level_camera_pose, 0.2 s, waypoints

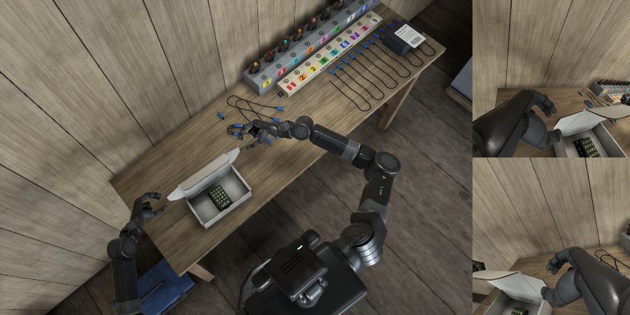R -77 1292 604, -73 49 -47, -57 -8 82, 31, tips 15 24 125, 24 70 125, 7 70 126, -10 40 66, -21 39 60. L -387 1300 379, 70 56 44, 56 -4 -83, 30, tips 15 -24 125, 24 -69 125, 7 -70 125, -10 -40 66, -21 -39 60. Base. Camera 1484, -8 92 39, 100 9 0
R481823401427549453443492582031t500500500i500500500m500500500r500500500l500500500 L403825345570556544556496417030t500500500i500500500m500500500r500500500l500500500 B500500500

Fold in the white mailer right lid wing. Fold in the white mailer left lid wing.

R480825402431553451444504583031i500501501 L402825349572553545556496417031l501500500
